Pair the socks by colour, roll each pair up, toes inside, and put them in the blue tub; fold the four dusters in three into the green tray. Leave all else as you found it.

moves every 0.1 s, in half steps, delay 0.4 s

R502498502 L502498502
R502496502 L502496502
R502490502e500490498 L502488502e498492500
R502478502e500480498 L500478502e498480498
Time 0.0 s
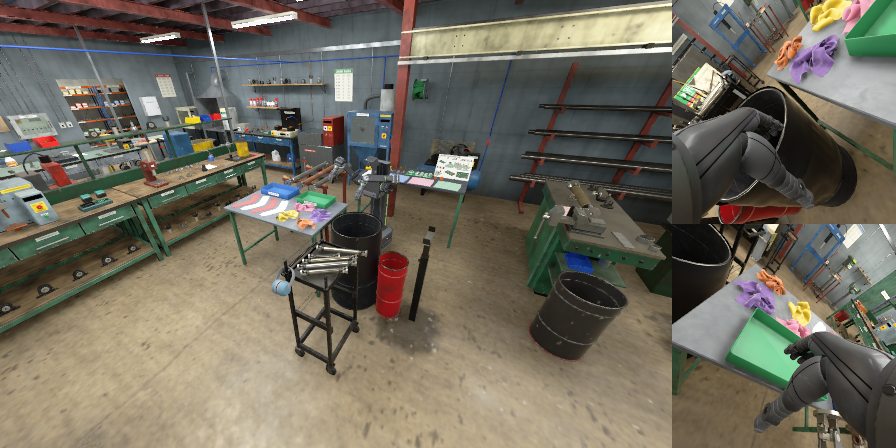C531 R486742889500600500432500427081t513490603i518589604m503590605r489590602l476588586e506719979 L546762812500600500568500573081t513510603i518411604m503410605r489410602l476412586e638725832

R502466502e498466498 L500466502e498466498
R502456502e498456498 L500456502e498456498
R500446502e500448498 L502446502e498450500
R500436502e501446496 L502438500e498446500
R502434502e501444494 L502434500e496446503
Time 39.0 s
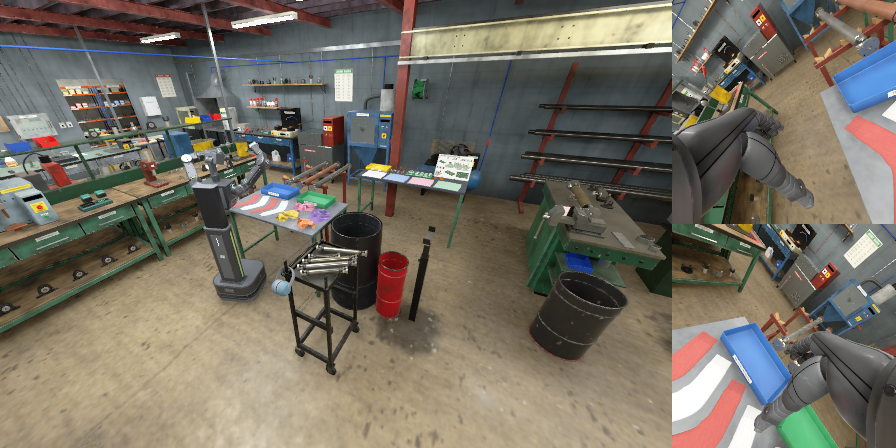C531 R303679857500600500517500599081t513490603i518589604m503590605r489590602l476588586e336656771 L211699888500600500483500401081t513510603i518411604m503410605r489410602l476412586e145662821

R497500494 L500500492m500501500r500501500
R503514504t500506501i500494501m500494500r500494500l500496502 L518510478500504500500t500494501i500506501m500506500r500506500l500504502
R508530513t500511501i500489501m500488500r500488500l500491504 L538524464500510500500t500489501i500511501m500512500r500512500l500509504
R514544520t500511501i500487501m500488500r500488500 L556536449500516500500t500488501i500513501m500512500r500512500
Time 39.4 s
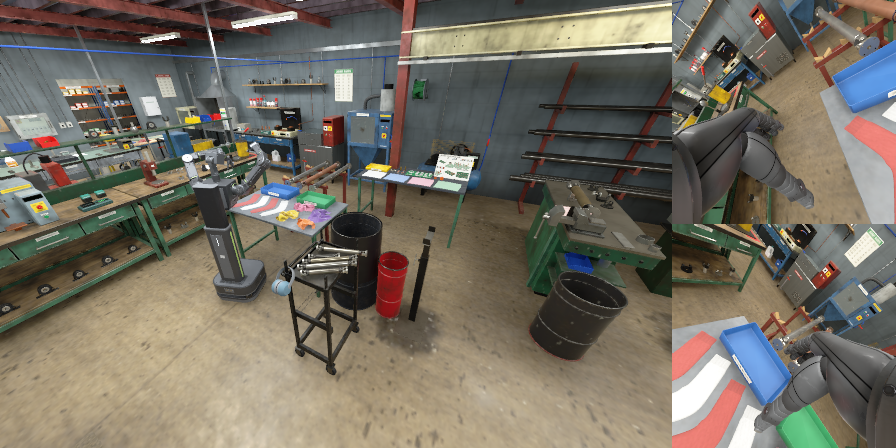C531 R304680858500600500517500599081t513490603i518589604m503590605r489590602l476588586e336656771 L212700889500600500483500401081t513510603i518411604m503410605r489410602l476412586e145662822

R514550522t500512500i500489500m500488500r500488500l500495503 L564542439500518500500t500488500i500511500m500512500r500512500l500505503
R514556520t500511500i500490500m500489500r500489500l501493502e522532522 L569546432500518500500t500489500i500510500m500511500r500511500l501507502e522492506
R514562522500498500500i500497500m500498500r500495500l501493502 L570550428500520500500i500503500m500502500r500505500l501507502e528490509
R514570522t500501500m500499500 L573556425500520498500t500499500m500501500e533492512
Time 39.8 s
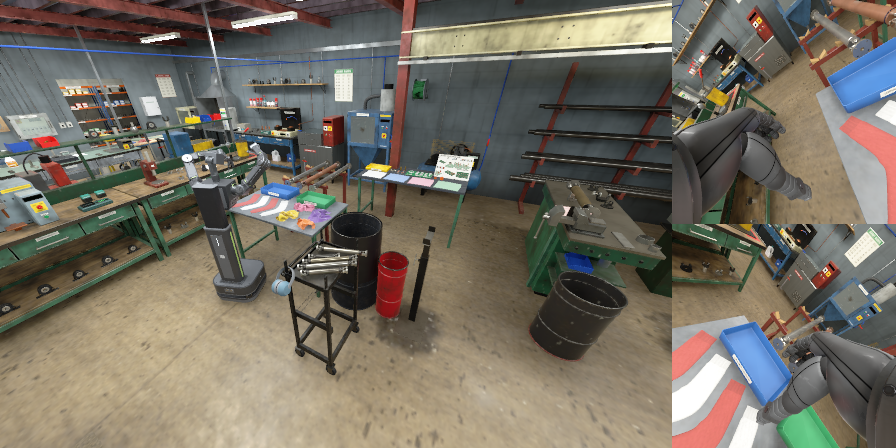C531 R304683859500600500517500599070t513498605i518580606m503581605r490581602l476581589e337657772 L215702885500600500480500402070t513502605i518420606m503419605r490419602l476418589e146662822

R517576523t500503500i500499500m500499500r500498500l500496500e521538523 L575562425498522498500t500498500i500502500m500501500r500502500l500504500e540496517
R515584524t501515498i500491499m500494499e525546524 L577568422498524498500t501486498i500509499m500506499e546498520
R515588526t500501500i500499500m500498500e525548526 L577572421500524498500t500499500i500501500m500502500
R515594524502498500500t500503500i500498500m500498500e526554528 L579576420500526498500t500496500i500502500m500503500
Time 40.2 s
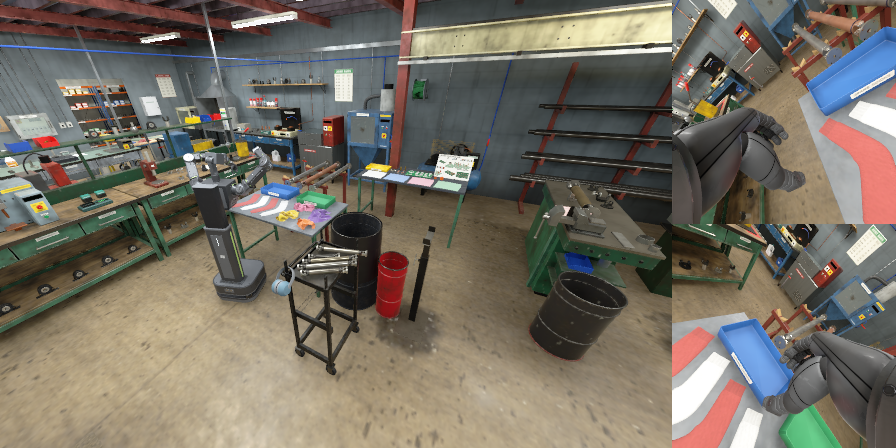C531 R307694864500600499516501599050t513509605i518571606m503572605r490570602l477573592e341663776 L229712872499600501468500405049t513491605i518429606m503428605r490430602l477427592e150661823

R515598524t499494500i500502500e523552524 L576582419500526500500t499506500i500498500m500500501
R514604522e521558527 L575586421500528500500
R514606522t500497500e519560527 L573588421500528498500
R512610520e515556528 L571590424498526498500t500501500
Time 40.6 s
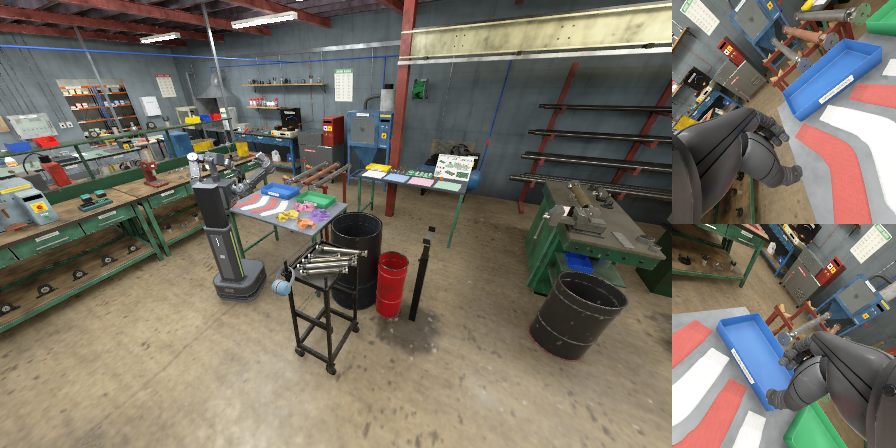C531 R310708868500600499516501599040t513515604i518567605m503568605r490568602l477570591e344669779 L241722861500600500457500410040t513485604i518433605m503432605r490432602l477430591e157660826

R512612520e509548527 L567592424498526498500
R510614519502498500500e509550525 L564594427500526498500
R509614517e507556527 L560594430500528498500
R509612515e505556528 L557592434500526498500
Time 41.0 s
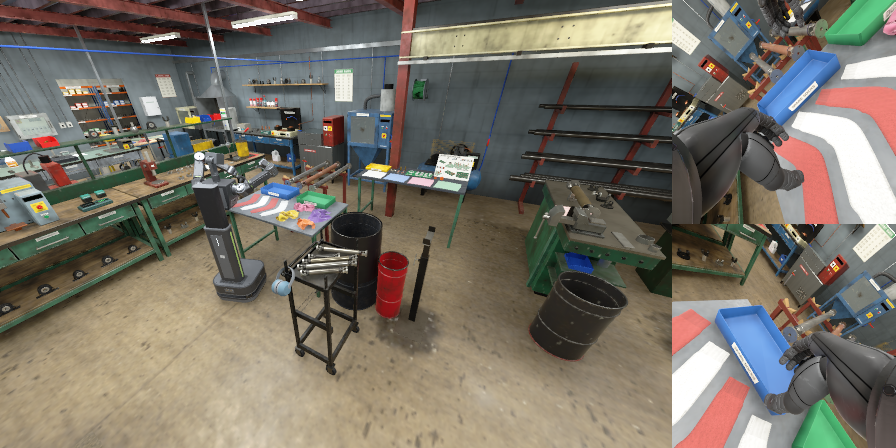C531 R313726872500600500515500599043t512512604i518568605m503568605r490568602l477570591e348678783 L254737848500600501443500418044t512489604i518433605m503432606r490432602l477430591e170661831

R508610513 L553592437500526498500e576586537
R506608511 L550590442500522498500e566600536
R504606511e497554527 L545588445502520498500e556616536
R504604509e497562527 L539586450502516498500e546624530
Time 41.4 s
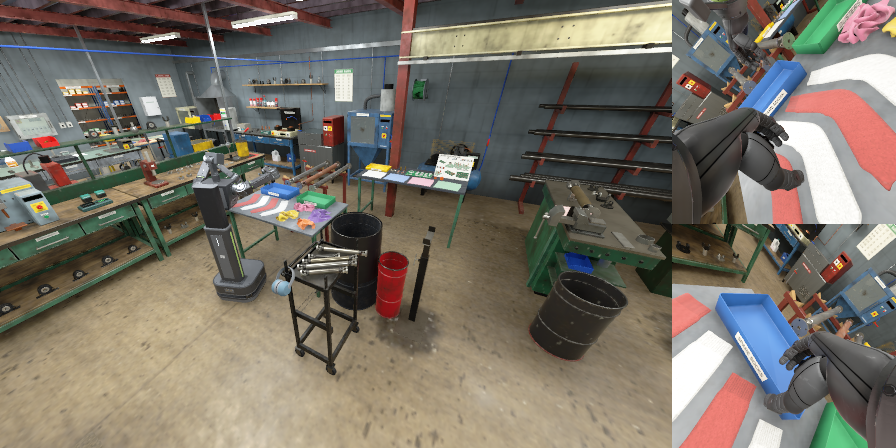C531 R315746876500600500514500599044t513511604i518568605m503568605r490568602l477570591e350687787 L266754836499600500430500428044t513489604i518433605m503432606r490432602l477430591e186668836

R503602507 L536584455502512498500e535632526
R503600506 L531582460500510498500e526638518
R501596506 L526580463500510500500e518634511
R501590504 L520576468500508500500e507632503
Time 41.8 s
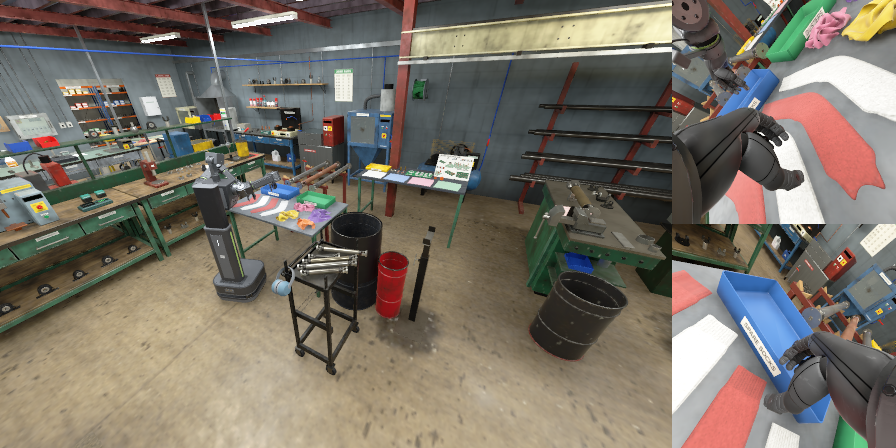C531 R316765878500600500514500599044t513511604i518568605m503568605r490568602l477570591e350696792 L274769826500600500421500438044t513489604i518433605m503432606r490432602l477430591e198683842

R500578502 L517568470500506500500e503618495
R500554500 L510546480500504498500e499582494
Le495542497
hold
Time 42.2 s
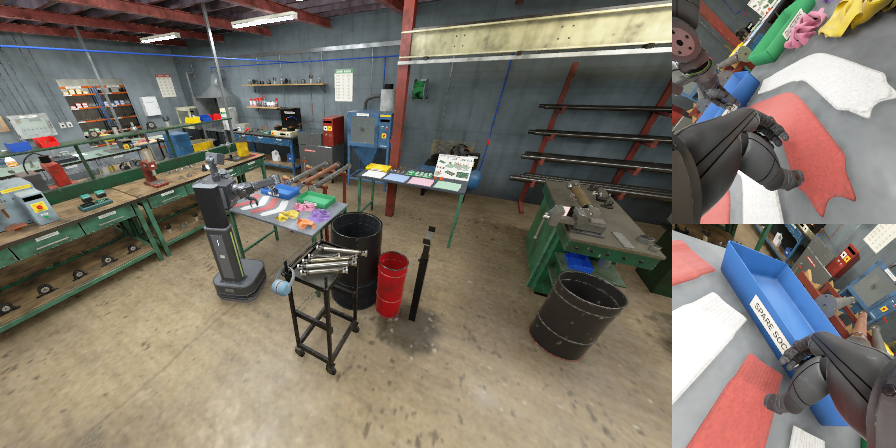C531 R317782880500600500514500599044t513511604i518568605m503568605r490568602l477570591e349705796 L280783819500600500418500443044t513489604i518433605m503432606r490432602l477430591e204705846

hold
L498498498
hold
hold
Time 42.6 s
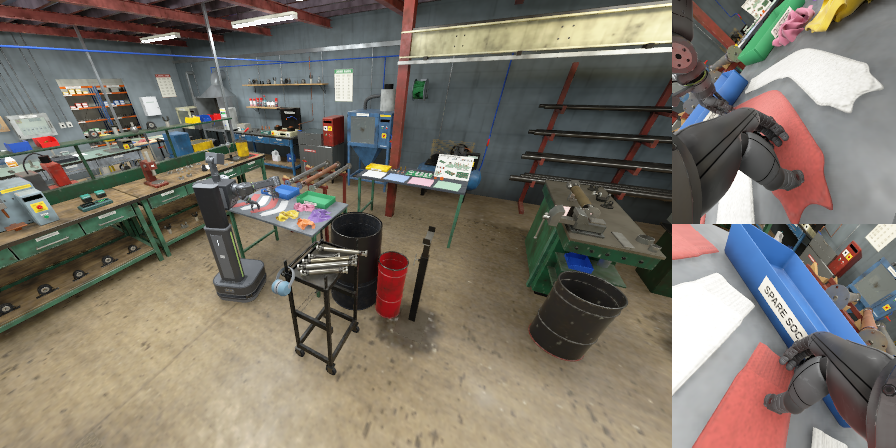C531 R317791880500600500514500599044t513511604i518568605m503568605r490568602l477570591e347710799 L282791816500600500416500445044t513489604i518433605m503432606r490432602l477430591e204721845

hold
R497496496 L497498496
hold
hold
L498498498
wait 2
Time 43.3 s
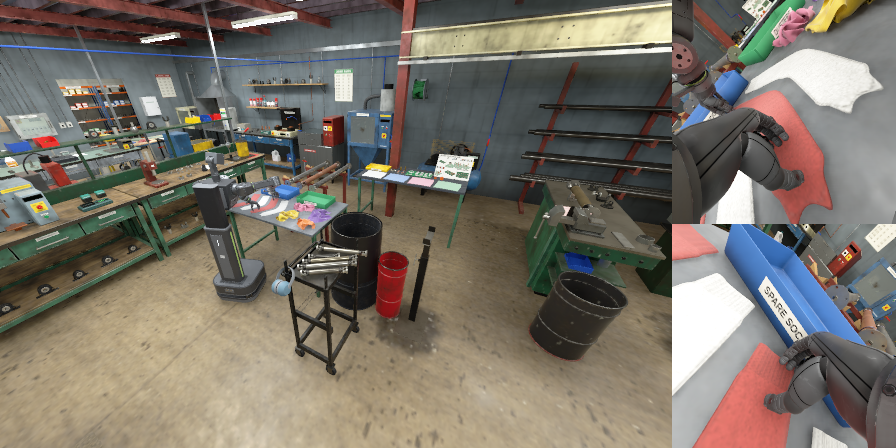C531 R317791880500600500514500599044t513511604i518568605m503568605r490568602l477570591e347710799 L282791816500600500416500445044t513489604i518433605m503432606r490432602l477430591e204721845

hold
R498502498 L498502498
R498504498 L498504498
R498506498 L498506498
R498506498 L498506498
R498506498 L498506498
R498504498
R498504498
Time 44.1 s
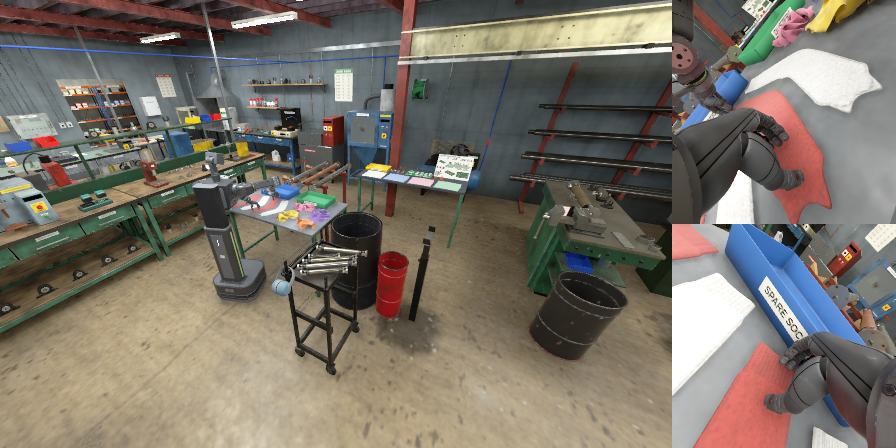C531 R317791880500600500514500599044t513511604i518568605m503568605r490568602l477570591e347711799 L282791816500600500416500445044t513489604i518433605m503432606r490432602l477430591e204722845

R498504498 L498500498
R498506498 L498502498
L498504498
L498506500
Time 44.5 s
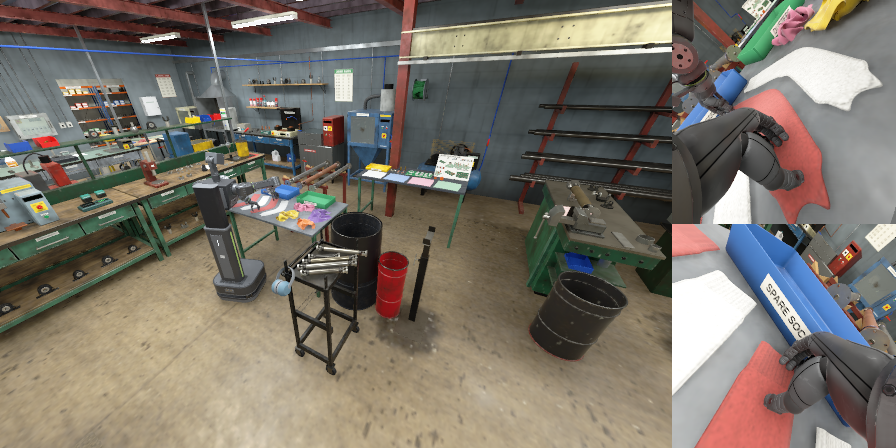C531 R317793880500600500514500599044t513511604i518568605m503568605r490568602l477570591e347711799 L282792816500600500416500445044t513489604i518433605m503432606r490432602l477430591e204722845

Lm500500499
hold
L498504498
Rt501500500
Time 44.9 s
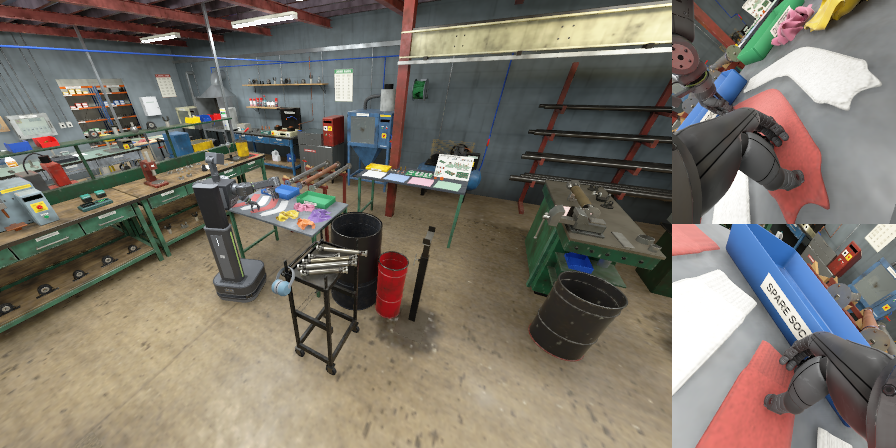C531 R317793880500600501514499599044t512511604i518568605m503567605r490568602l477570591e347712799 L282793816500600500416500445044t513489604i518433605m503432606r490432602l477430591e204723845

Rm500501500
Rm500501501 Lt500500501m500500501
Rt500505500i500495500m500496500r500495500l500494500 Lt500495500i500505500m500504500r500505500l500507500
hold
Ri500495500m500495500r500495500l500494500 Li500505500m500505500r500505500l500506500
R500504498t500504500i500495500m500496500r500495500l500494500 L498502500t500496500i500505500m500504500r500505500l500506500
Rt501504500i500495500m500496500r500495500l500494500 Lt500496500i500505500m500504500r500505500l500506500
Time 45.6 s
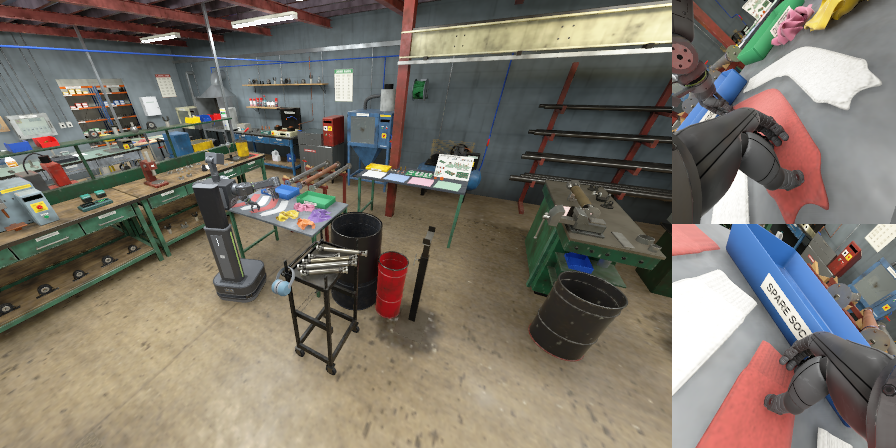C531 R317793880500600501514499599044t512511604i517567605m503567605r490568602l477570591e347712799 L282793816501600500416500445044t512489605i518433605m503432605r490432602l477430591e204723845

Rt501504500i500495500m500496500r500495500l500494500 Lt500496500i500505500m500504500r500505500l500505500
Rt500505500i500495500m500496500r500495500l500495500 Lt500496500i500505500m500504500r500505500l500505500
Ri500495500m500496500r500495500l500495500 L498504498t500496500i500505500m500504500r500505500l500505500
Rt500505500i500495500m500496500r500495500l500496500 Lt500496500i500505500m500504500r500505500l500504500
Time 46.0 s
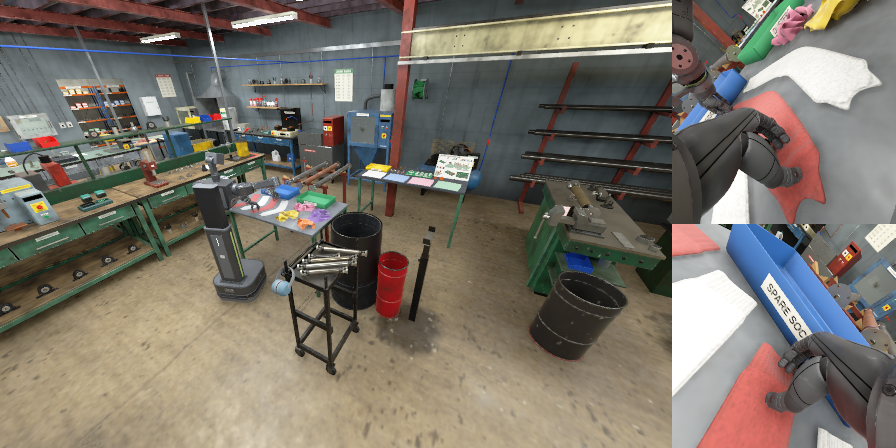C531 R317793880500600501514499599035t512514604i517562605m503562605r490561602l477561591e347712799 L282793816501600500416500445034t512485604i517438605m503438605r490439602l477439591e204723845

Rt500505500i500495500m500496500r500495500l500495500 Lt500496500i500505500m500504500r500505500l500504500
R500504498t500506500i500495500m500496501r500494500l500496500 L498502498t500495500i500505500m500504500r500505500l500504500
Rt500506500i500495500m500496501r500494500l500496500 Lt500495500i500506500m500504500r500505500l500504500
Rt500507500i500495500m500495500r500494500l500496500 Lt500495500i500506500m500504500r500506500l500504500
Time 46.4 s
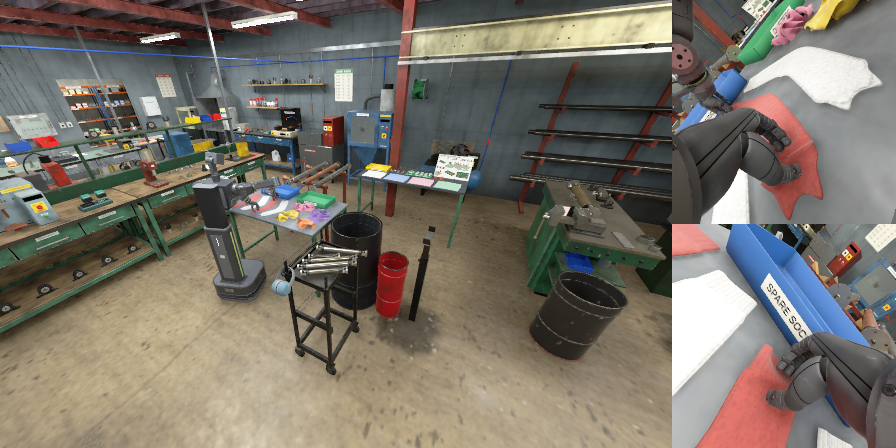C531 R317793880500600501514499599026t512517605i517555605m503556605r490554602l477554591e347712799 L282793816501600500416500445024t512480604i517443605m503443605r490446602l477446591e204723845

Rt500508500i500495500m500495500r500494500l500496500 L498504498t500495500i500507499m500504500r500506500l500504500
R500504498t500508500i500495500m500495500r500494500l500496500 Lt500495500i500507499m500504500r500506500l500504500
Ri500494500m500495500r500494500l500495500 Lt500495500i500507499m500504500r500506500l500504500
R500504500t501503499i500494499m500495500r500495499l500495500 Lt500495500i500506500m500504500r500506500l500505500
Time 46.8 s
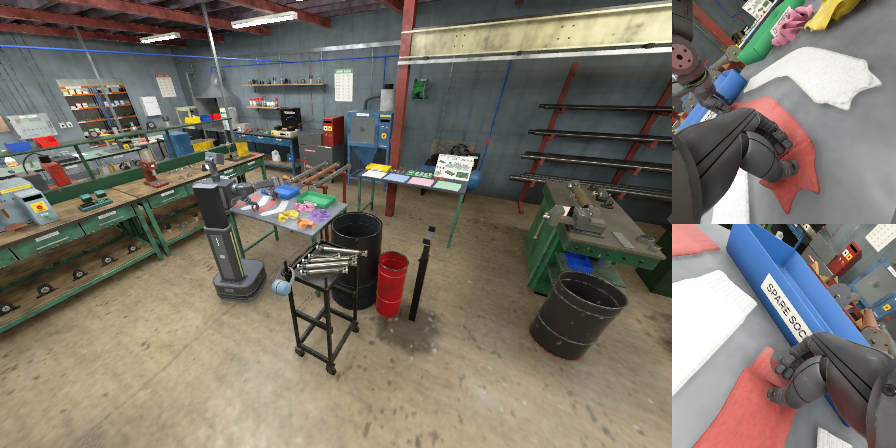C531 R317793880500600501514500599017t512520605i517549605m503551605r490547603l477549591e347712799 L282793816501600500416500445015t512475604i517448606m503448605r490452602l477451591e204723845

R500504500i500493499m500495500l501495500 Lt501494500m500505501l500505500
Rm500495500 Lt501493500i500501499m500505500
Rm500495500 L496504499t501492500m500506500
Rt501518495i499495498m500497498 Lt500496499m500507499
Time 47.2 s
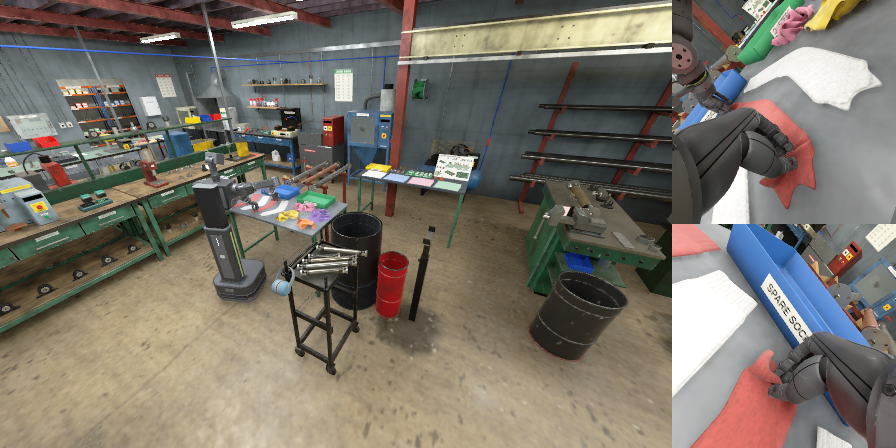C531 R317793880500600500514500599009t512523606i518544606m503545605r489541603l476544592e347711799 L282793816501600500416500445006t512471605i517453606m504452605r489459603l477456592e204723845

Rt503530489i499490495m501495496 L498504498m500505499
Rt505537483i498485492m501494495 L498504498t501482494i500509497m500504497
Lt503469487i499515494m501507495
Lt505461480i499519491m501510494
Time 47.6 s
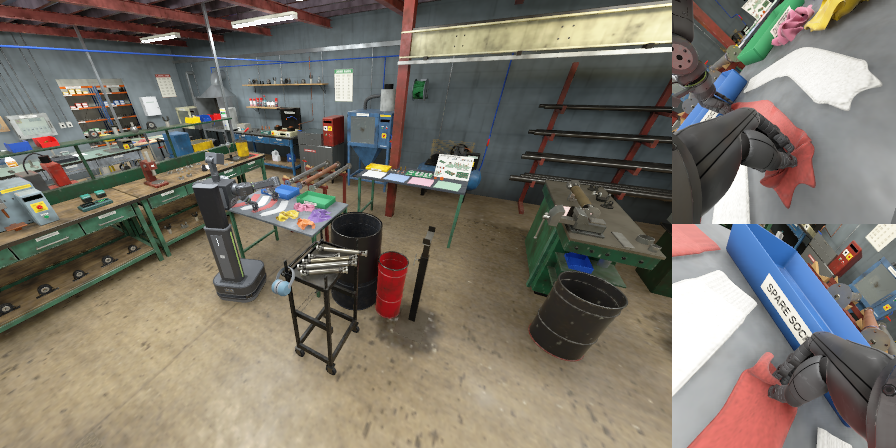C531 R317793880500600500514500599004t512522605i518539604m503539605r489538602l477540592e347712799 L282792816501600500416500445002t512469606i517453606m503455606r490462603l477460592e204723845

R500504500i498483491m499492496 Lt505463480
Lm501511494
Li500520491
Rt504534483
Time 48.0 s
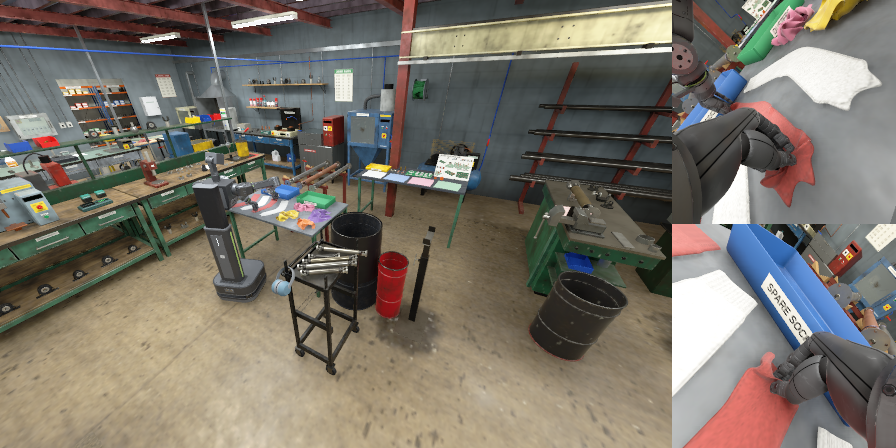C531 R317793880500600500514500599000t513528604i518540605m505540604r489538602l477540592e347712799 L282793816500600500416500445000t512467606i517453606m503455606r489462603l477460591e204723845

hold
L498504500
hold
Rm499491495
L498504498m503510495
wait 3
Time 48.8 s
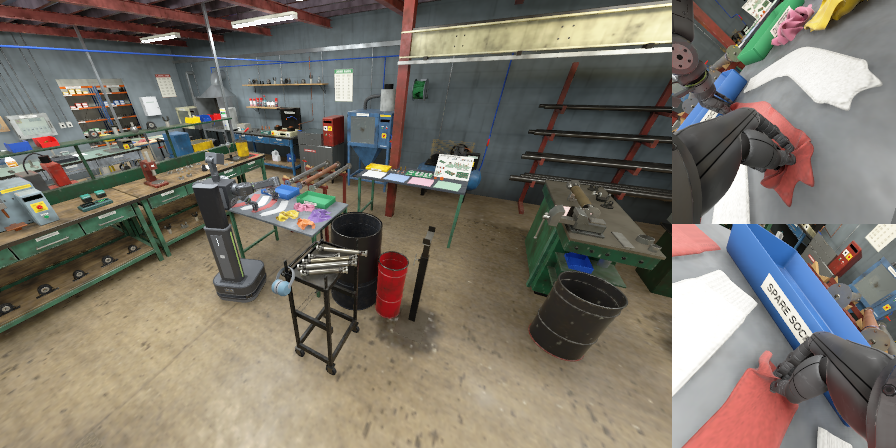C531 R317793880500600501514500599000t513528604i518541605m505540605r489538602l477540592e347712799 L282793816500600500416500445000t512466606i517454606m501456605r489462603l477460591e204723845

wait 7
R503490493 L506490499e500510498
R504474487 L513476502e496516499
R505458481i497482490 L517460503e492518500
R500448480 L517450503e492516500
R498442480 L513444504e492514500
R495440485 L509440506e494510499
R490434492 L502434510e493482505
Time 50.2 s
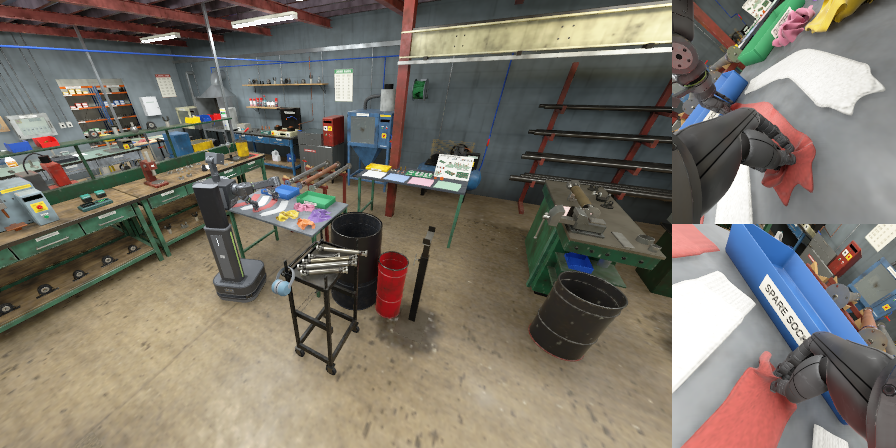C531 R318791879500600500514500599000t513529604i518541605m504540605r489538602l477540592e347711798 L284791816500600500416500445000t512466606i517454606m501456605r489462603l477460591e204724844

R485426497 L494428511e494442511
R478420502 L486420513e489404516
R472416505e496476501 L479418516e484386513
R465424511e488466512 L471424518e473404509
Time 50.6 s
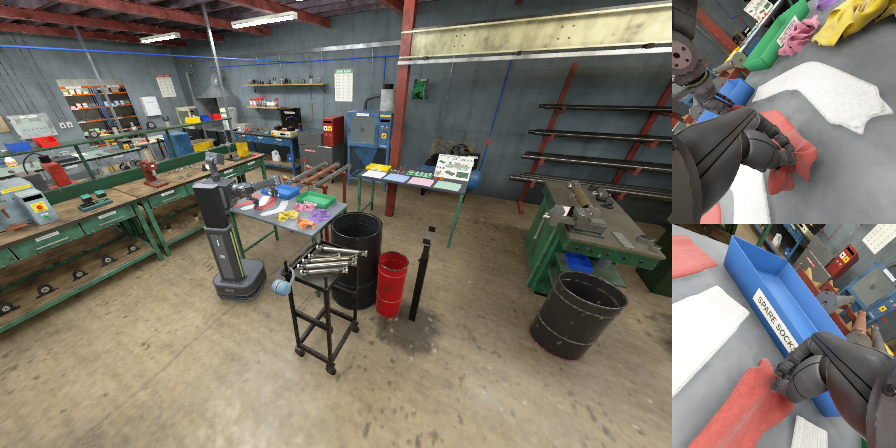C531 R318781876500600501514499599000t513529604i518541605m504541605r489538602l477540592e350706794 L286781817500600500416500445000t512466606i517454606m501456605r490462603l477460591e202726844

R462436515 L467436520
R459456520 L461456522
R455474523 L458474524
R452484525 L452486525
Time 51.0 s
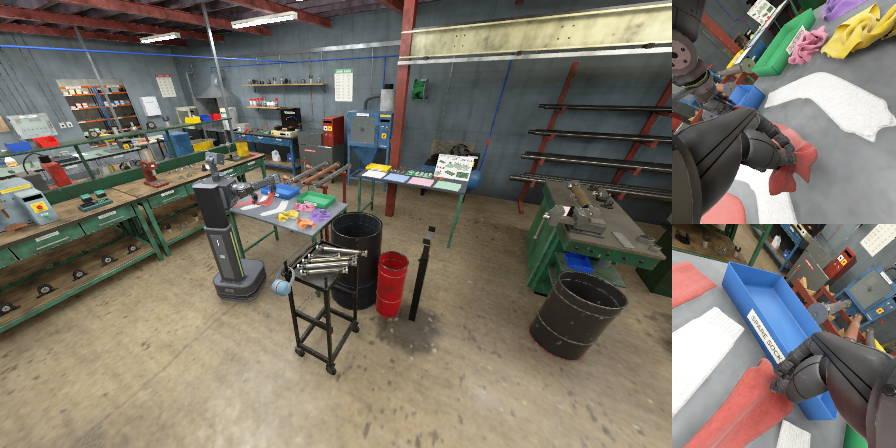C531 R314768877500600501514499599000t513529604i518541605m504541605r489538602l477540592e351701792 L284768820501600500416500445000t512466606i517454606m501456605r490462603l477460591e201714847

R448490526 L448490528
R442492529 L442492529
R437492532e457492551 L439492532e427488501
R433494533e451490552 L435494535
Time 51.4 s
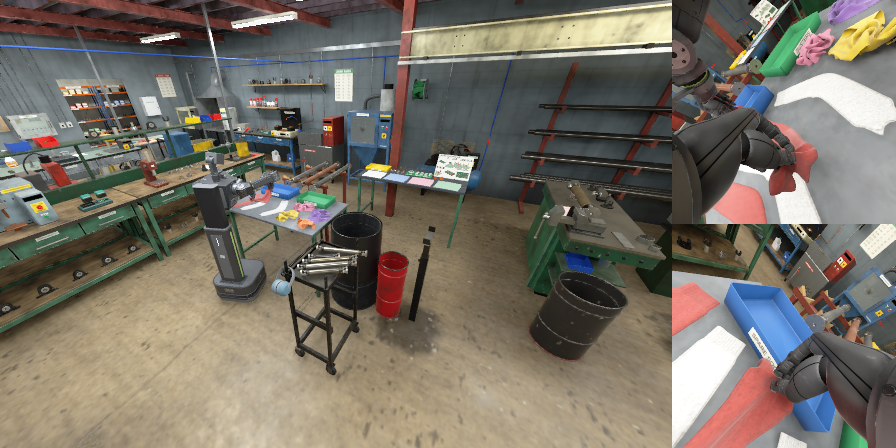C531 R308760880500600500514500599000t513529604i518541605m504541605r489538602l477540592e347696796 L278760824501600500416500445000t512466606i517454606m501456605r490462603l477460591e193705848

R431492535 L434494537
R433494535 L432496537
R431496535 L431496535
R433496535 L433498535
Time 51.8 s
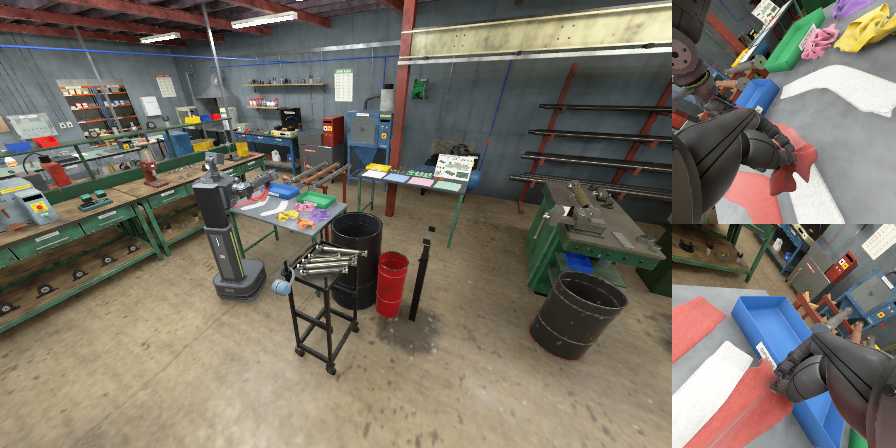C531 R298759886500600500514500599000t513529604i518541605m504541605r489538602l477540592e342695804 L268759829501600500416500445000t512466606i517454606m501456605r490462603l477460591e182704849

R435498535 L437498534e419508483
R441498531 L441498531e427510481
R446498528 L446498528
R463498517 L463498519
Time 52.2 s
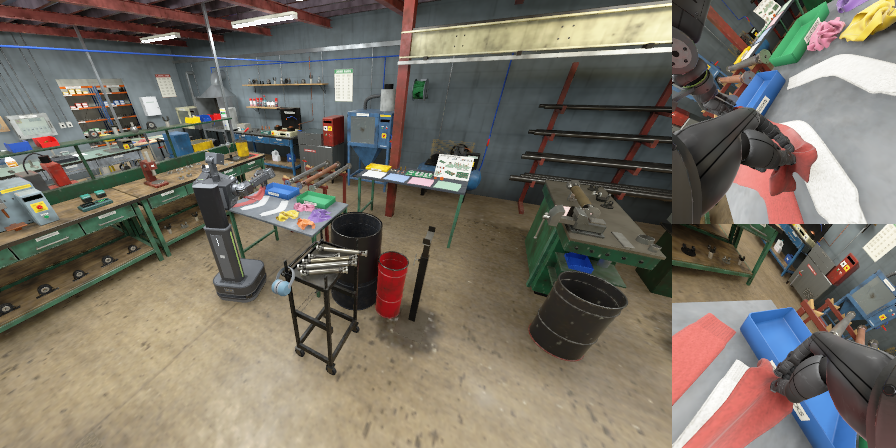C531 R286758892500600500514500599000t513529604i518541605m504541605r489538602l477540592e333694812 L257758836501600500416500445000t512466606i517454606m501456605r490462603l477460591e168703848

hold
R496498501
hold
hold
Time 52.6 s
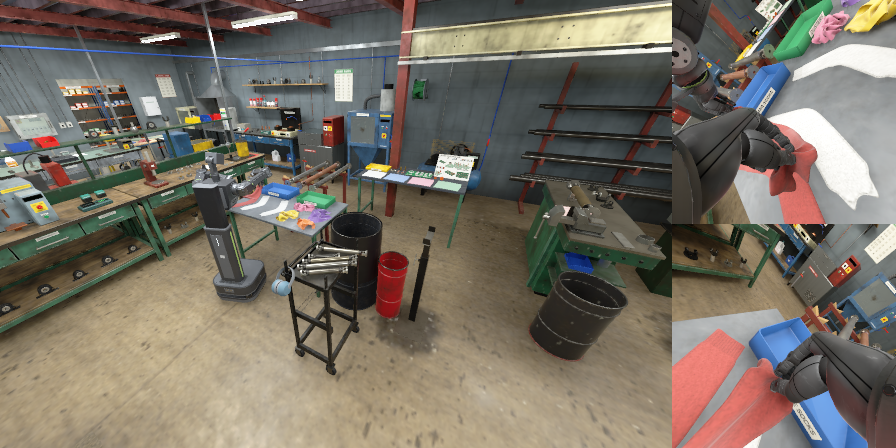C531 R276758898500600500514500599000t513529604i518541605m504541605r489538602l477540592e324695819 L247758842501600500416500445000t512466606i517454606m501456605r490462603l477460591e154704845

hold
hold
hold
hold
